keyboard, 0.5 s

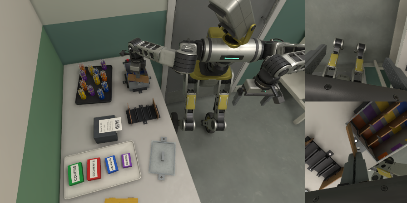R -72 786 740, 0 100 0, 19 0 98, 1. L 412 634 450, 0 100 0, -100 0 0, 110. Base. Camera 934, 1 81 58, 100 -1 0

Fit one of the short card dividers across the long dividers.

R> a8 f1 w52 q22 x1
